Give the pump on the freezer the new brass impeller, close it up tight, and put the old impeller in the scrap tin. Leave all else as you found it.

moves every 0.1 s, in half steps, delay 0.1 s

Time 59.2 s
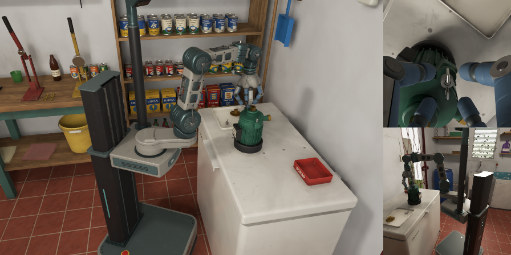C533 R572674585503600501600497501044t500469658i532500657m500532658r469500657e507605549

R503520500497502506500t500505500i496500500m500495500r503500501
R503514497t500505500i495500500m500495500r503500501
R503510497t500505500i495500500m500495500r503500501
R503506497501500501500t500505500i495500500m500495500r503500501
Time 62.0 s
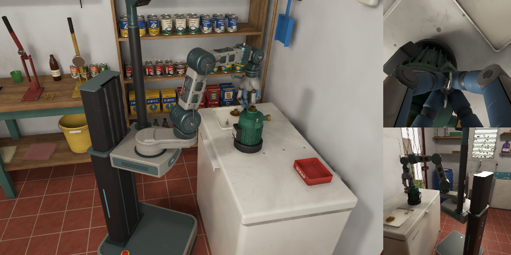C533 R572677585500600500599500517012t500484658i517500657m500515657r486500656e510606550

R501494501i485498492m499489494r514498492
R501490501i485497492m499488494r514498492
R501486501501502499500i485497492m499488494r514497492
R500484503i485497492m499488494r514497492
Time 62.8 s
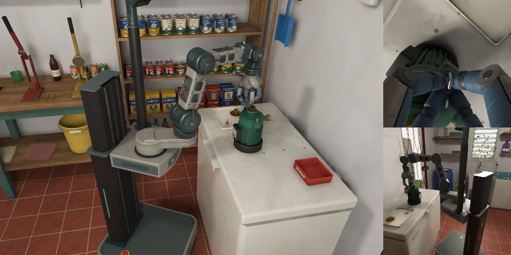C533 R572674585500600500599500510012t500485658i517500657m500515657r486500656e510606550

R501494501i484497492m499488495r514497493
R500486503i484497491m499488494r514497492
R500478506501498499500i484497492r514497493
R500476514503496497500i484497492r513497493
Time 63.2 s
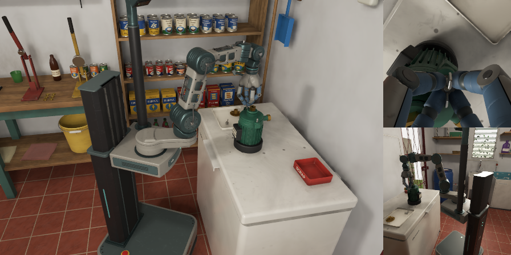C533 R572672586500600500599500511012t500485658i517500657m500516658r486500656e509606550

R501480527503494494500i484497492r513497493
R500496542506492489500i484497492r513497493
R501514552510490485500i484497492r513497493
R499530554514486480500i484497491r513497493
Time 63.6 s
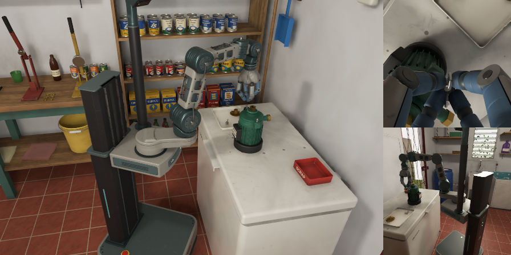C533 R573671594507600505598492516012t500485658i517500657m500516657r486500656e507606551

R501540555516484476500i484497491r513497493
R499548557517484475500i484497491r513497493
R499556554514484478500i484497491r513497493
R501568550507482487500i484497491r513497493
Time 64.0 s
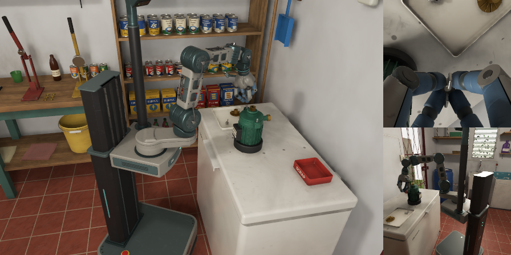C533 R573681607522596517593474526012t500485658i517500657m500516657r486500656e503605551

R502578548499482499500i484497491r513497493
R502586548489482511500i484497491r513497493
R502590545481482518500i484497491r513497493
R505588542480482522500i484497491r513497493
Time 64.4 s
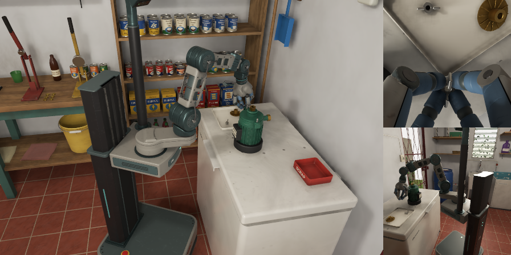C533 R573699617514598513590482540012t500485658i517500657m500516657r486500656e513609563

R505584540480484522500i484497491r513497493
R504582535484486518500i484497491m501488494r513497493
R501576530489488511500i484497491m501488494r513497493
R501564516494494506500i484497492m501488494r512497494
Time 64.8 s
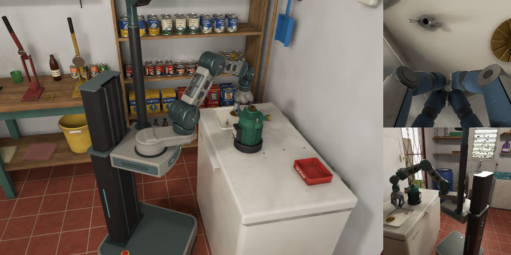C533 R574716624500600501586500550012t500485658i517500657m500516657r486500656e525621579

R501550504499498501500i484497492m501488494r512497494
R500534500i484497492m501488494r512497494
R497520500i484497491m501488494r512497493
R499508499i484497491m501488494r512497493
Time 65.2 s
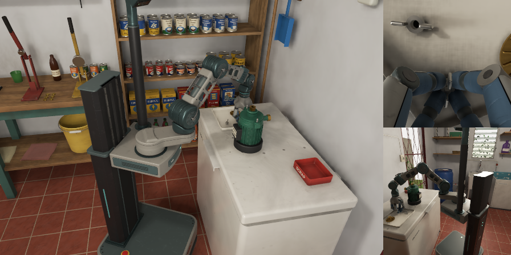C533 R574725625499600500586501551012t500485658i517500657m500516657r486500656e528625582

Ri484497491m501488494r512497493
R500502500i484497492m501488494r512497494
Ri484497492m501488494r512497494
Rt500507497i490498495m501493496r507498496
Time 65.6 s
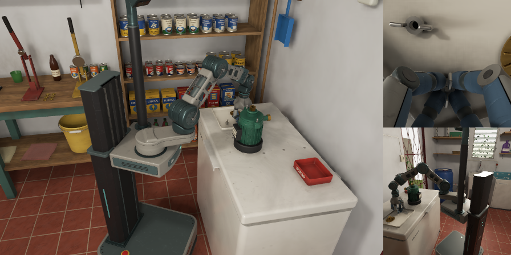C533 R574725625499600500586500551012t500485658i517500657m500516657r486500656e528625581

R500500500t500501499i498500499m500499499r501500499
R500498500t500498500i502500500m500502500r498500500
R500494500t500496500i504500500m500503500r496500500
R500488500t500491500i507500500m500508500r492500500
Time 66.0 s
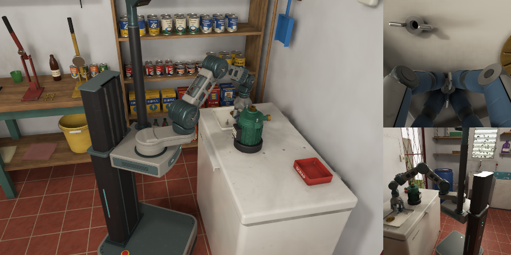C533 R574724625499600500586501551017t500482658i520500657m500518658r483500656e527625581

R500480500t500479500i520500500m500520500r479500501
R500472500t500471500i529500500m500529500r470500501
R500466497i523500500m500525500r475500501
R500458492503498497500
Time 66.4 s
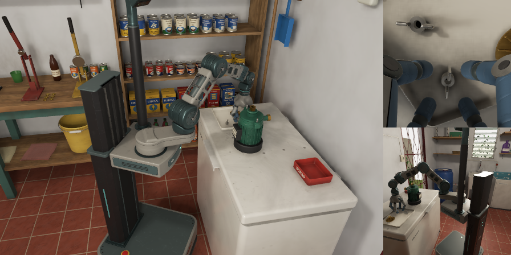C533 R574719625499600501586500551070t500455658i545500658m500543658r457500658e526623580

R499440479507494493500m500506500
R498424466510492487500
R498420458514488480500
R498420455517486475500r499500500
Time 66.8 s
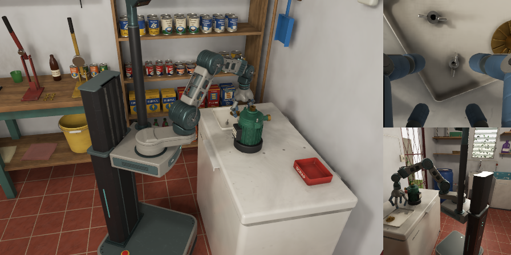C533 R574704619509599509582488556079t500451658i549500658m500549658r451500658e518613568

R495420452517488475500
R496418450513488476500
R498414449509486480500
R499410448503486486500
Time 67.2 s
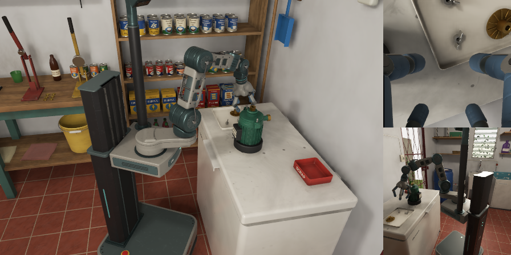C533 R573686609525595521572468561079t500451658i550500658m500549658r451500658e504605550

R499410445496486493500
R499418442493486499500
R499432434489486503500
R501448421486486505500
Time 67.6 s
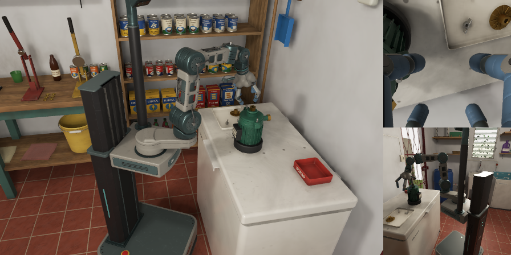C533 R573669596526595520564468570079t500451658i550500658m500549658r451500658e498604541

R502460411482486510500
R502472408481486513500
R501488412484488513500
R501500424487490510500
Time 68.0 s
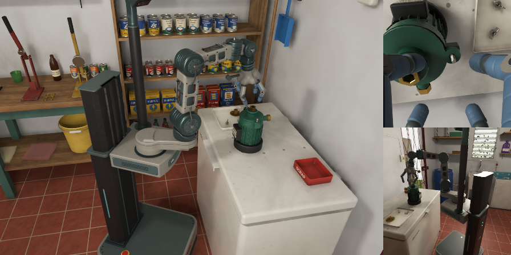C533 R573662576518598511558481579079t500451658i550500658m500549658r451500658e498604536

R502504445491492506500
R502504467
R499502484
R500500494499500501500
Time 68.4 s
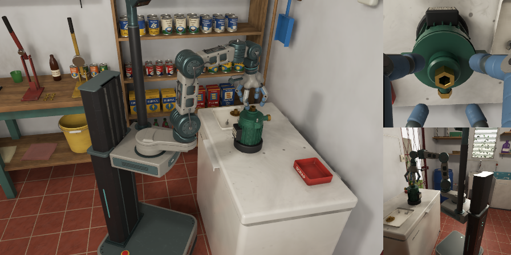C533 R573663568515599508555485582079t500451658i550500658m500549658r451500658e498604534

R500500500
hold
R501508501499500501500t500505500i495500500m500494500r505500500
R504524501497500506500
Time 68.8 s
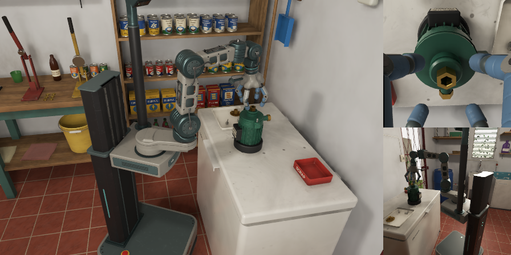C533 R573664568514599507555486582077t500452658i549500658m500548658r452500658e498604534

R508540503496500513500t500505500i495500500m500494500r505500500
R510542502493500515500t500506500i495500500m500494500r506500500
R508540503493500515500t500506500i495500500m500494500r506500500
R507534504494500514500t500506500i495500500m500494500r506500500
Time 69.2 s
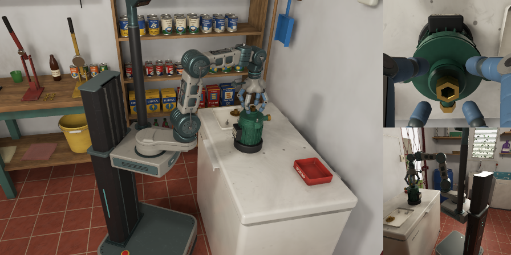C533 R575672568504600502556496583062t500460658i543500658m500541658r459500658e506605538

R506526503496500510500t500506500i495500500m500494500r506500500
R503518500t500506500i495500500m500494500r506500500
R500510500t500506500i495500500m500494500r506500500
R500504500500500500500t500500499i495500500m500494500r506500500
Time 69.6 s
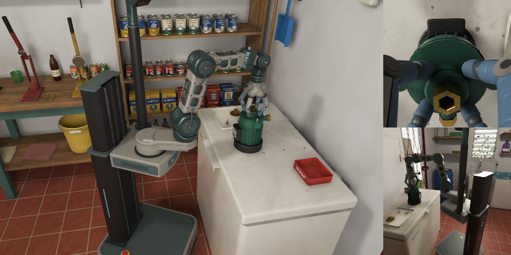C533 R575676569499600500556500583051t500465658i537500658m500535658r465500658e510606540

Ri495500500m500499500r501500500
Rt500506498i494500498m500493497r506500498
Rt500519494i478500491m500476490r523500490
Rt500529488i463500481m500462479r539500479
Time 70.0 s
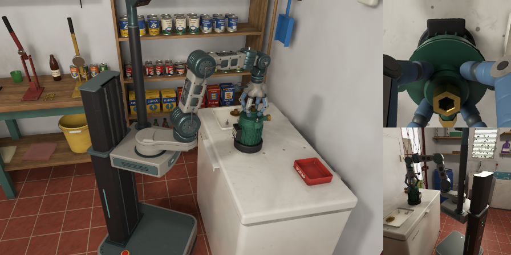C533 R575677569499600500556500583049t500465657i534500657m500533658r466500658e510606540

R500500500t500532484i458500475m500456473r544500473
Rr543500474
Rt500531485m500457474
R499496499
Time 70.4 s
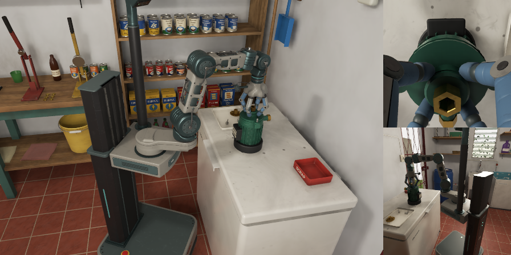C533 R576677569499600500556500583047t500466657i534500657m500532657r468500657e510606540

R499486499
R499472499
R499456496
R495454486500500497500
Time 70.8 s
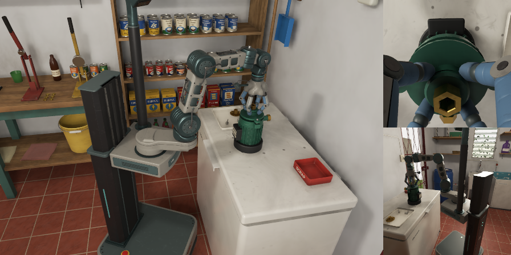C533 R576672569499600500556500583047t500466657i534500657m500532657r468500657e510606540

R492466469501500493500
R489478446504500487500
R485486431506498480500
R481492418506500475500
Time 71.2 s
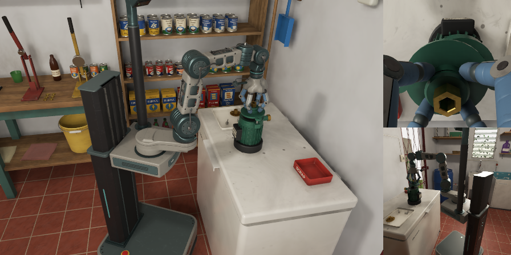C533 R574668559508600503556493583047t500466657i534500657m500532657r468500657e500604533

R477494405505500470500
R476498398502500470500
R477498399499500479500
R481504412496502487500
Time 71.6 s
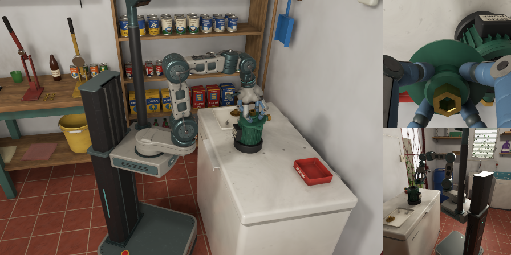C533 R570668538528596505553480582047t500466657i534500657m500532657r468500657e481604521

R488520431494502494500
R491544448
R491572459497500503500
R493592465497500508500
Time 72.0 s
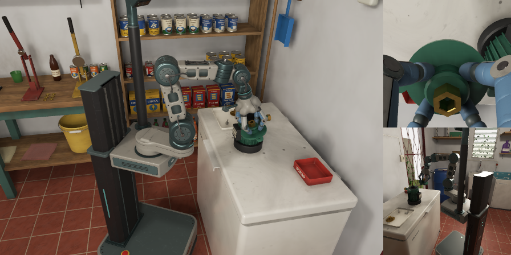C533 R568677525530595503553481583047t500466657i534500657m500532657r468500657e477605518

R495600469497502517500
R496602473497502525500t500530486i458499475r542499474
R496600473497500531500
R497594475498500533500
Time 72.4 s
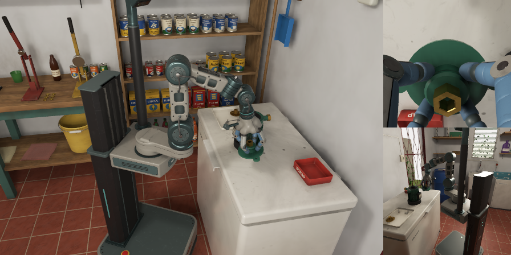C533 R567700519513599500556492583047t500466657i534500657m500532657r468500657e493604518

R497586477500500525500i458499475r542499474
R497576483500500517500i458499475r542499474
R497560491i458499475r542499474
R499546499i458499475r542499474
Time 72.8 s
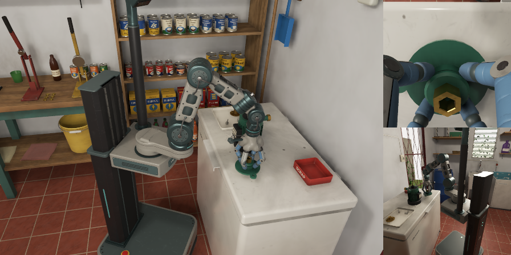C533 R566718515499600500556500583047t500466657i534500657m500532657r468500657e510607517

R497530500i458498475r542499474
R500516500500500500500i458498475r542498474
R500504500i458498475r542498474
R500498500i458498475r542498474
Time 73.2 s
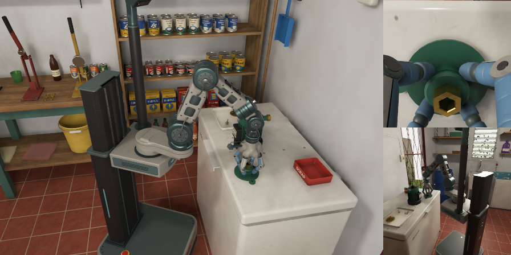C533 R566722515499600500556500583047t500466657i534500657m500532657r468500657e514608517

Ri458498475r542498474
Ri458498475r542498474
R500500500t500519493i473499487m500472487r528499487
Rt500503499i495500498m500495498r505500498
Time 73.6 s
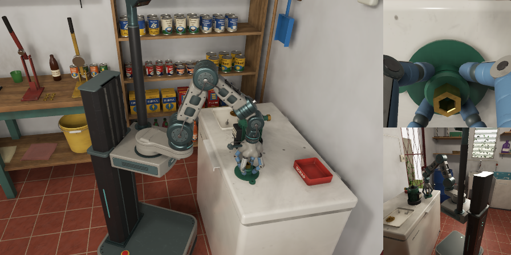C533 R566722515499600500556500583047t500466657i534500657m500532657r468500657e514608517

R500498500t500498500i502500500m500502500r498500500
R500494500t500496500i504500500m500504500r496500500
R500488500t500493500i507500500m500509500r492500500
R499480501t500493500i507500500m500509500r492500500
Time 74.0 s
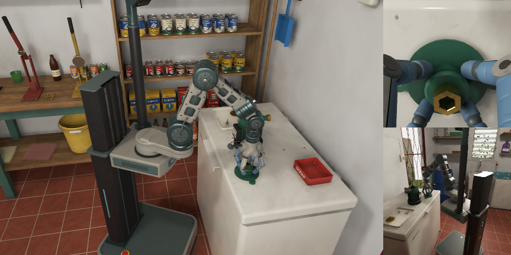C533 R566721515499600500556500583057t500461657i538500657m500537658r463500658e513608517

R499472501t500497500i504500500m500506500r495500500
R500466500m500502500
R501454504500500497500
R501436516500500492500
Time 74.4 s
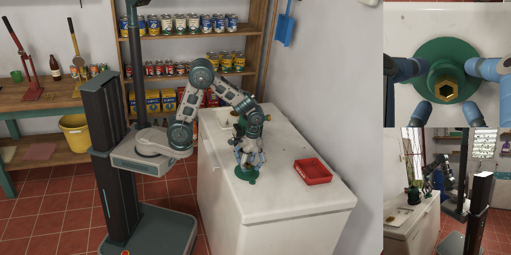C533 R566714516500600500556500583066t500458657i542500657m500543658r458500658e507606517

R501422533500500486500
R502414545500500475500
R505412551502500467500
R504410552505500468500
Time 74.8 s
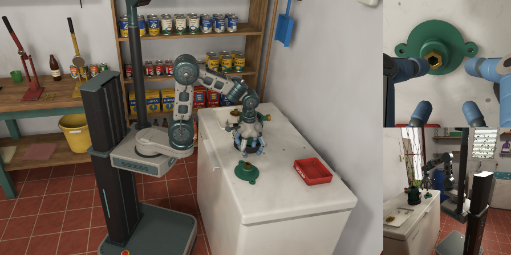C533 R567696524518598501555489583066t500458657i542500657m500543658r458500658e489603520

R505410554506500475500
R508410557506500486500
R511420557506498497500
R511440560506498503500
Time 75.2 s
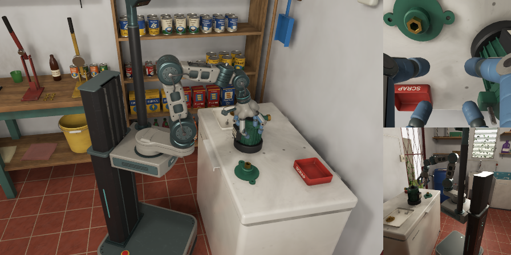C533 R569677536530595505553479582066t500458657i542500657m500543658r458500658e479605521

R512460569506498509500
R516472588503500514500
R519480599501500516500
R517484598501498516500
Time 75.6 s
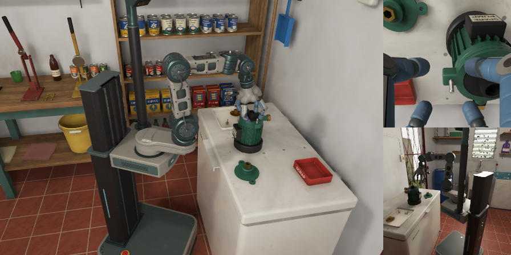C533 R572670554522597507554482582066t500458657i542500657m500543658r458500658e489603527

R512486581501498513500
R509490555500500508500
R507494535
R503496517501500501500
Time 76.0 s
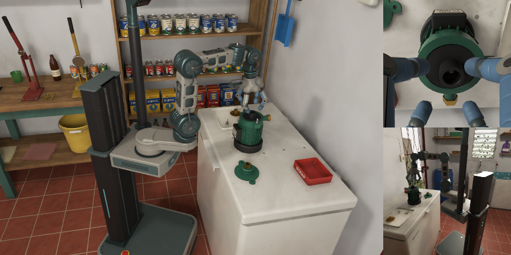C533 R573667568515599506555486582066t500458657i542500657m500543658r458500658e497604535

R500498503
hold
hold
R503518500497500506500t500505500i495500500m500494500r505500500
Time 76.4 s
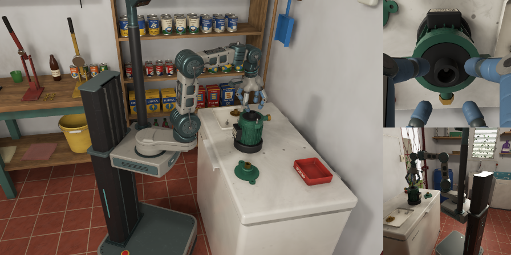C533 R573667568515599507555486582066t500458657i542500657m500543658r458500658e498604535

R507534501494500511500
R511540503493500515500t500505500i495500500m500494500r505500500
R508536503494500517500t500505500i495500500m500494500r505500500
R507530501494500514500t500505500i495500500m500494500r505500500
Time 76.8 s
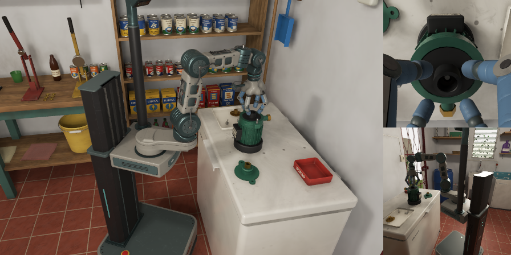C533 R575675569504600503556496583052t500464657i537500657m500536658r464500658e506605538

R506526500496500510500t500505500i495500500m500494500r505500500
R503518500497500506500t500505500i495500500m500494500r505500500
R500512500t500505500i495500500m500494500r505500500
Rt500505500i495500500m500494500r505500500
